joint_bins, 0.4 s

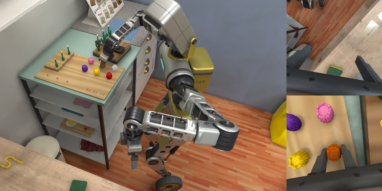R joints 67 71 -79 121 -122 81 80, 420 -323 30, 30 -16 -94, -46 -89 0, 33. L joints 28 115 -15 115 116 -94 17, 291 431 234, 0 0 -100, 0 100 0, 110. Torso joints 415. Base. Camera 342 889 1056, -11 -67 -74, -99 11 5

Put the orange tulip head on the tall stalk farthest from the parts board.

130 128 129 129 130 130 127 70 128 128 128 128 128 128 128 255 128 128 128 128
